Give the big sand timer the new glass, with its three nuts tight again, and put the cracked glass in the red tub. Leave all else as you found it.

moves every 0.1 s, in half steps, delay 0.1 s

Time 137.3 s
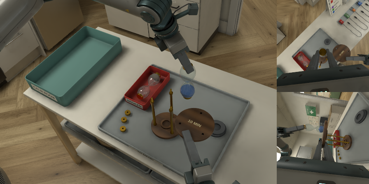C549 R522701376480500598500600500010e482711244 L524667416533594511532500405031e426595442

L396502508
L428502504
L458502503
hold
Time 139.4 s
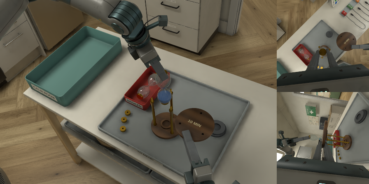C549 R522701376480500598500600500010e482711244 L506677418532594511532500405031e410598450

L497624497
L496618499
L497604497
L497588497
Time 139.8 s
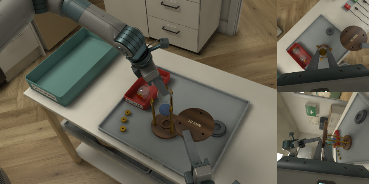C549 R522701376480500598500600500010e482711244 L506697418532594511532500405031e412609450

L497568497
L496552499
L496532499
hold
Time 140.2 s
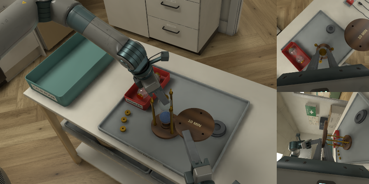C549 R522701376480500598500600500010e482711244 L506709418532594511532500405031e414617449

hold
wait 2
L501500498
L501502498
L501508498
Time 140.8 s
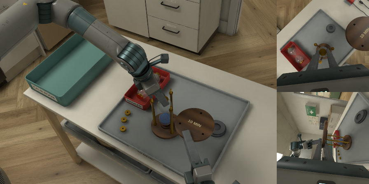C549 R522701376480500598500600500010e482711244 L506710418532594511532500405031e414618449

L501512498
L499514497e508504497
L498512499
hold
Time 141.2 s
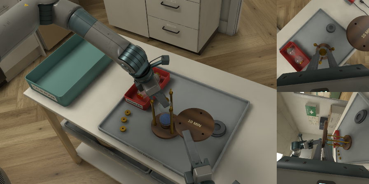C549 R522701376480500598500600500010e482711244 L506712418532594511532500405031e414620449

L498502499
hold
hold
L499498497500500500512
hold
